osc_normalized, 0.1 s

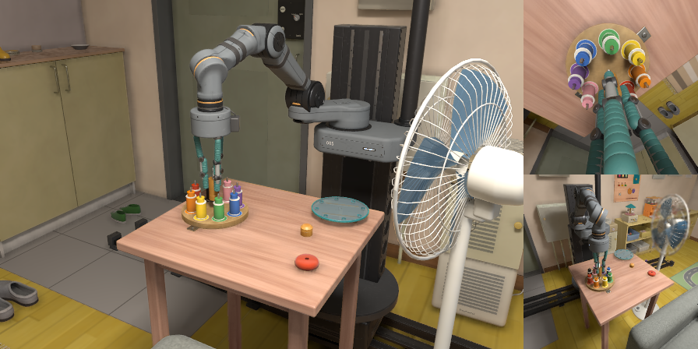R 610 -172 88, -1 0 -100, 100 -3 -1, 25. Base. Camera 1534 492 550, -81 -46 -36, -49 87 0

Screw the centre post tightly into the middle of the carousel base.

[0.005, 0.000, -0.013, -0.002, 0.003, 0.207, 0.70, 0.000, 0.000, 0.000]
